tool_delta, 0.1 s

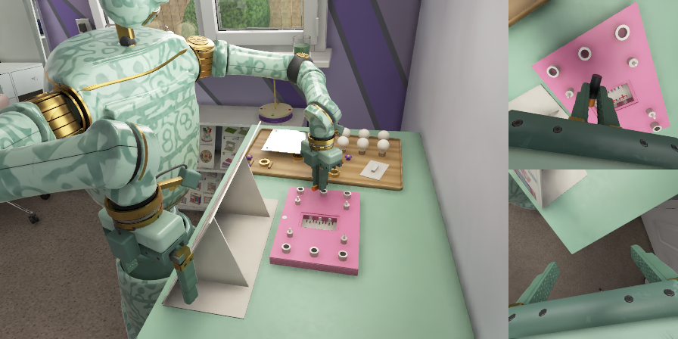R -168 418 374, 1 100 0, 85 0 -52, 110. L 141 602 848, -1 100 -1, 57 -1 -82, 13. Base. Camera 700, -4 54 84, 100 7 0

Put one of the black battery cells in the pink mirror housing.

R500500500500500500500 L476530505500500450487 B500500500
